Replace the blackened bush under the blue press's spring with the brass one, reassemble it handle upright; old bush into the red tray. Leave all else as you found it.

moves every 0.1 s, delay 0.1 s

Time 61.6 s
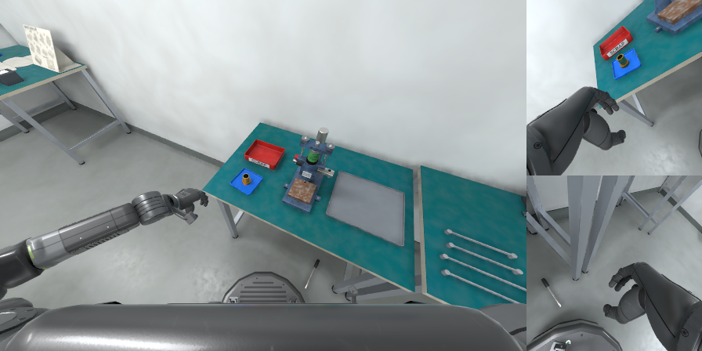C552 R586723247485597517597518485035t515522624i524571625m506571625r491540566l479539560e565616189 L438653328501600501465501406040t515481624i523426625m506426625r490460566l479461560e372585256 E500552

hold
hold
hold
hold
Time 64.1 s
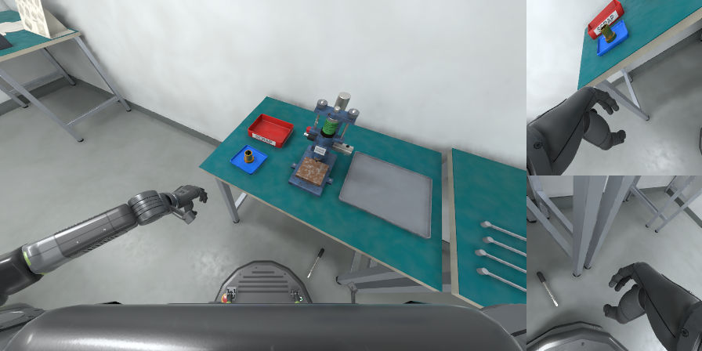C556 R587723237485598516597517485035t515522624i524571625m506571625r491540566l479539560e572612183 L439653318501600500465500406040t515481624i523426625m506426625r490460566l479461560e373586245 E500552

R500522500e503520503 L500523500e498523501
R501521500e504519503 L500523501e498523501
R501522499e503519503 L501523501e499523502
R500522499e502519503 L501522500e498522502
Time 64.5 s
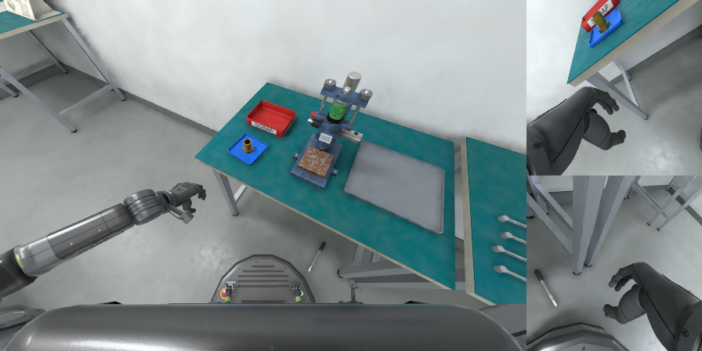C559 R587721231485598516597517485035t515522624i524571625m506571625r491540566l479539560e574609179 L438652313501600500466500406040t515481624i523426625m506426625r490460566l479461560e372585240 E500552

R500521500e501519503 L501521501e498522502
R500522500e500519503 L500522501e498522502
R500522500499500500500e500519503 L500522500499500500500e498521503
R500522500e499520504 L500523500e498521503
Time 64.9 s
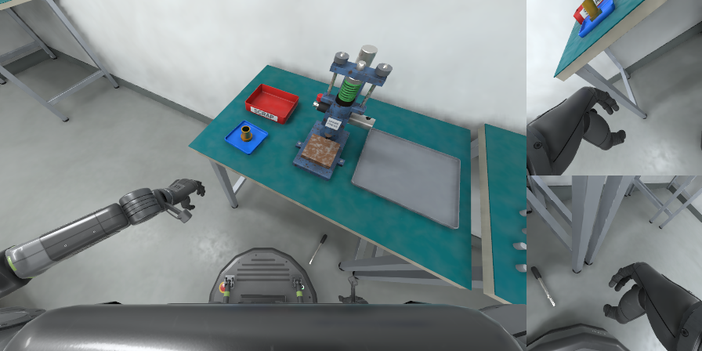C562 R587720225485598515597517485035t515522624i524571625m506571625r491540566l479539560e574606174 L438650306501600499466500406040t515481624i523426625m506426625r490460566l479461560e371583235 E500552

R500521501e499519503 L501522501e498521503
R500520500e500518503 L501521501e498521503
R500519500e500517502 L500519501e497520503
R500520500e500518503 L500520500e497520503
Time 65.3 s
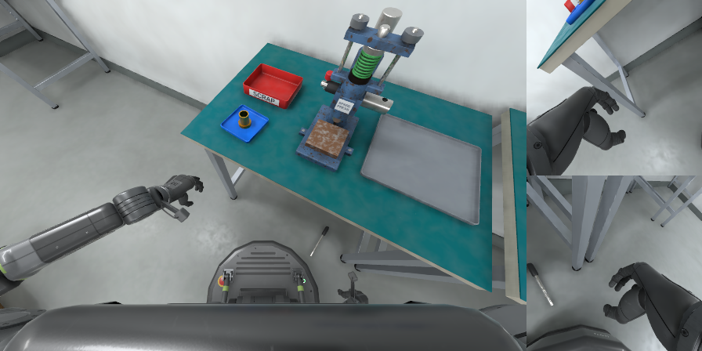C565 R587716218485598515597517485035t515522624i524571625m506571625r491540566l479539560e574602169 L439648299501600499466499406040t515481624i523426625m506426625r490460566l479461560e370580229 E500552

R500522500e499519504 L500522500e497520504
R501522500e499519504 L501522500e497520505
R501523500e499520504 L501522501e497521505
R500521501e500519504 L501522501e497521505
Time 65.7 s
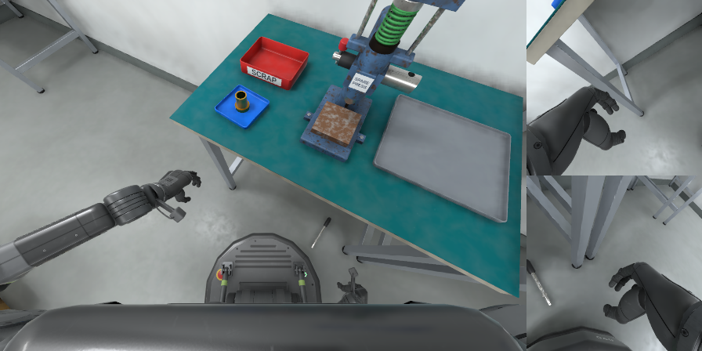C569 R587713210485598515597517485035t515522624i524571625m506571625r491540566l479539560e574597162 L439644291501600499466499406040t515481624i523426625m506426625r490460566l479461560e369575223 E500552

R500521501e500518504 L500521501e497519505
R501521501e500518504 L500521500e497518506
R501521501e501519505 L500520501e496518506
R500520501e505518505 L501519501e496518507
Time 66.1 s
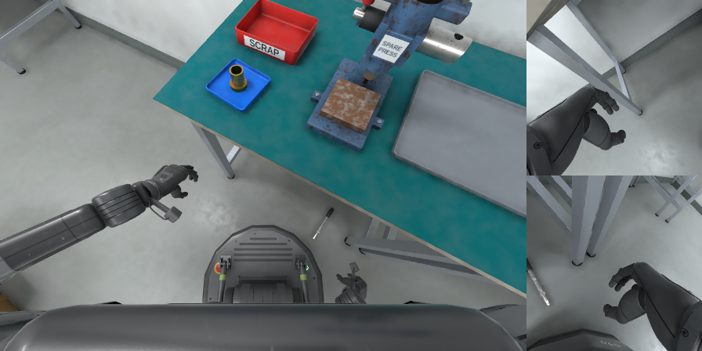C573 R587708202485598515597517485035t515522624i524571625m506571625r491540566l479539560e574591156 L438639283501600499466499406040t515481624i523426625m506426625r490460566l479461560e368569216 E500552

R500520501e505518505 L501520500e496517508
R500520501501500500500e503517505 L500521500e495516509
R500517502e502516503 L500522499499500500500e495515511
R500513502e501512503 L501522497497500500500e497514510
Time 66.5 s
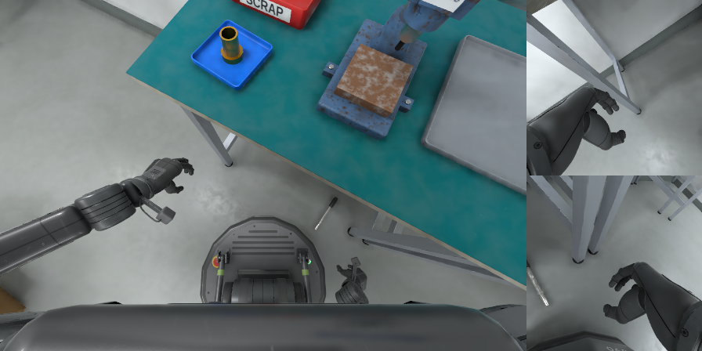C578 R587700193485598515597517485035t515522624i524571625m506571625r491540566l479539560e576583149 L439632273501600498466499406040t515481624i523426625m506426625r490460566l479461560e366560211 E500552

R500508503e500508502 L500517498e499512507
R500504502501500500500 L500509498e501507502
R500503500 L500506498499500500500
hold
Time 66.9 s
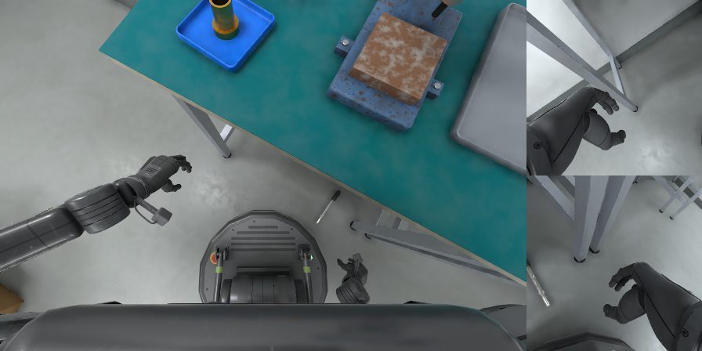C580 R587696191485598516597517485035t515522624i524571625m506571625r491540566l479539560e576579146 L439631269501600496466497406040t515481624i523426625m506426625r490460566l479461560e365557209 E500552

hold
hold
hold
R499511516499504502500t500501500i500499500m500499500
R497522533498509502500t501510498i499495499m500495498r500500499l500500499
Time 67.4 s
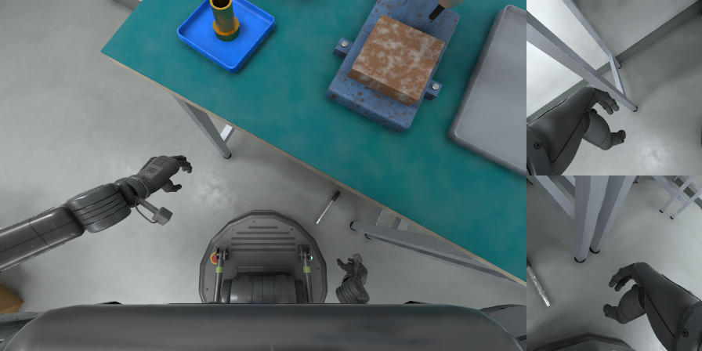C580 R587697191485598516597517485034t515522624i524571625m506571625r491540566l479539560e575581147 L439631270501600496466496406040t515481624i523426625m506426625r490460566l479461560e366557209 E500552

R496528543497511503500t500502500i500498500m500497500r499500500e497542532
R496528541496511503500t500507498i499496499m500496499e496540535
R496528541496511503500t501518495i499491498m500491497r500500498l500500498e497538538
R495528540496511503500t500502500i500499500m500499500r501500500l500500501e502536543
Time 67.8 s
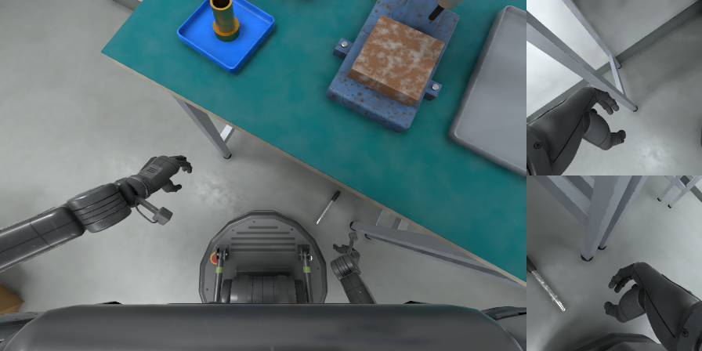C580 R585709208484598515593520469023t515529623i523567625m506567624r490540566l479539559e573598162 L439632270501600496466496406040t515481624i523426625m506426625r490460566l479461560e366558209 E500552

R495528536497511502500t501507498i500496499m500496499r500500498l500500499e501532543
R494530533497511501500t499488503i501505501m500505502r500500501l500500501e493530544
R490532525497510500500i500504501e484527543
R490533521498510499500
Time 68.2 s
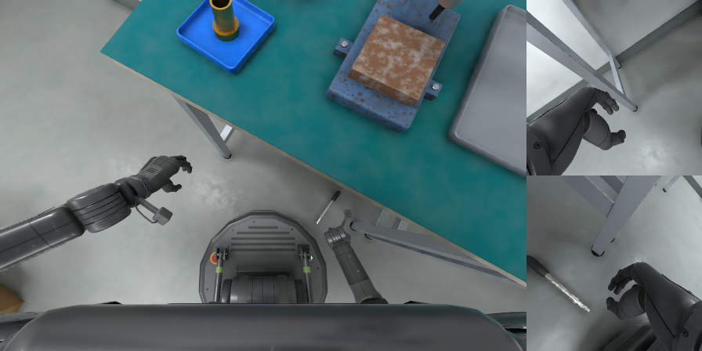C580 R583721222484598513586521454018t515532623i524565624m506565624r490540565l479539559e571610179 L439631269501600496466496406040t515481624i523426625m506426625r490460566l479461560e366557209 E500552

R488534517498510499500m500502501
R489532514498509499500
R493520509499506500500
hold
